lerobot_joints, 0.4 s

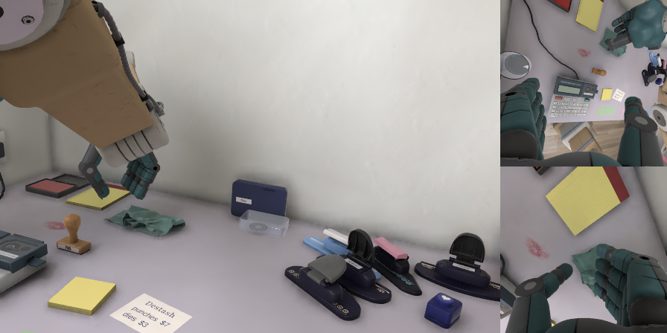R joints 49 31 55 -152 104 -104, 649 -417 82, 0 1 -100, 19 -98 0, 43, tips 0 -35 180, 43 34 183, 14 34 183, -14 34 183, -43 34 183. L joints 74 -6 55 38 -115 106, 598 -119 270, -15 -40 -90, -40 -81 42, 156, tips 0 97 180, 43 -93 183, 14 -93 183, -14 -93 183, -43 -93 183. Torso joints 472. Camera -293 -282 426, 86 -43 -29, -43 -90 7
{"right_j1.pos": 49.1, "right_j2.pos": 31.3, "right_j3.pos": 55.3, "right_j4.pos": -152.4, "right_j5.pos": 104.5, "right_j6.pos": -104.2, "right_grip.pos": 27, "right_thumb_x.pos": 0.0, "right_thumb_y.pos": -35.2, "right_thumb_z.pos": 180.2, "right_index_x.pos": 42.7, "right_index_y.pos": 33.6, "right_index_z.pos": 183.3, "right_middle_x.pos": 14.2, "right_middle_y.pos": 33.6, "right_middle_z.pos": 183.3, "right_ring_x.pos": -14.2, "right_ring_y.pos": 33.6, "right_ring_z.pos": 183.3, "right_little_x.pos": -42.7, "right_little_y.pos": 33.6, "right_little_z.pos": 183.3, "left_j1.pos": 73.7, "left_j2.pos": -5.8, "left_j3.pos": 55.5, "left_j4.pos": 38.3, "left_j5.pos": -115.0, "left_j6.pos": 105.7, "left_grip.pos": 100, "left_thumb_x.pos": 0.0, "left_thumb_y.pos": 96.6, "left_thumb_z.pos": 180.2, "left_index_x.pos": 42.7, "left_index_y.pos": -93.4, "left_index_z.pos": 183.4, "left_middle_x.pos": 14.2, "left_middle_y.pos": -93.4, "left_middle_z.pos": 183.4, "left_ring_x.pos": -14.2, "left_ring_y.pos": -93.4, "left_ring_z.pos": 183.4, "left_little_x.pos": -42.7, "left_little_y.pos": -93.4, "left_little_z.pos": 183.4, "t1.pos": 471.7}

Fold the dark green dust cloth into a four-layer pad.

{"right_j1.pos": 46.9, "right_j2.pos": 33.1, "right_j3.pos": 61.1, "right_j4.pos": -150.0, "right_j5.pos": 108.3, "right_j6.pos": -73.7, "right_grip.pos": 28, "right_thumb_x.pos": 0.0, "right_thumb_y.pos": -36.3, "right_thumb_z.pos": 180.3, "right_index_x.pos": 42.7, "right_index_y.pos": 33.3, "right_index_z.pos": 183.4, "right_middle_x.pos": 14.2, "right_middle_y.pos": 33.3, "right_middle_z.pos": 183.4, "right_ring_x.pos": -14.2, "right_ring_y.pos": 33.3, "right_ring_z.pos": 183.4, "right_little_x.pos": -42.7, "right_little_y.pos": 33.3, "right_little_z.pos": 183.4, "left_j1.pos": 73.7, "left_j2.pos": -5.8, "left_j3.pos": 55.5, "left_j4.pos": 38.3, "left_j5.pos": -115.0, "left_j6.pos": 105.7, "left_grip.pos": 100, "left_thumb_x.pos": 0.0, "left_thumb_y.pos": 96.6, "left_thumb_z.pos": 180.2, "left_index_x.pos": 42.7, "left_index_y.pos": -93.4, "left_index_z.pos": 183.4, "left_middle_x.pos": 14.2, "left_middle_y.pos": -93.4, "left_middle_z.pos": 183.4, "left_ring_x.pos": -14.2, "left_ring_y.pos": -93.4, "left_ring_z.pos": 183.4, "left_little_x.pos": -42.7, "left_little_y.pos": -93.4, "left_little_z.pos": 183.4, "t1.pos": 471.7}
